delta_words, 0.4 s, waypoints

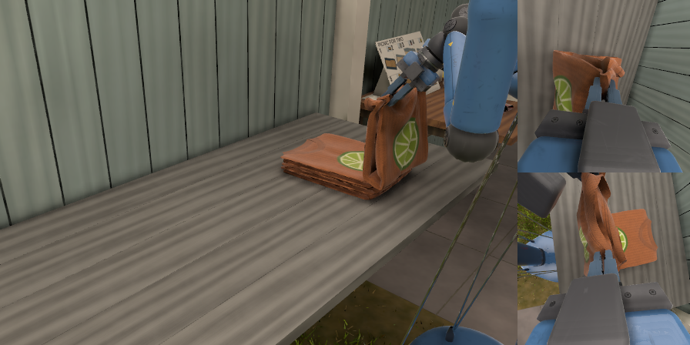R 452 358 1353, -57 78 -27, -71 -29 64, 8. L 341 361 1225, -61 77 18, -60 -59 54, 13. Base. Camera 652, 0 42 91, 100 0 0

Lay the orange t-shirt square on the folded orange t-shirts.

R right 1 down 2 tipaway 0 close 2 L down 2 tipaway 0 close 5 B500500500
